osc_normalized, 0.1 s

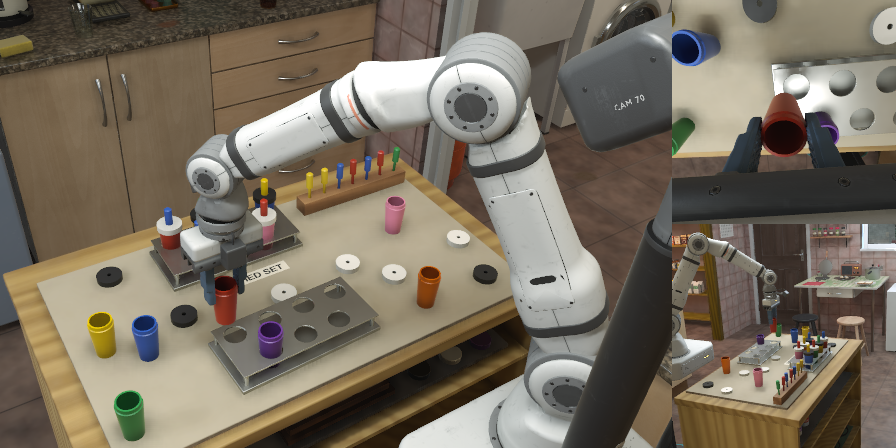R 460 316 1057, 1 1 -100, 5 -100 -1, 38. Base. Camera -305 631 1815, 66 -44 -61, -53 -85 5

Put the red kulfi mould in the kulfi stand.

[0.011, -0.029, 0.003, 0.000, 0.000, 0.000, 0.42, 0.000, 0.000, 0.000]
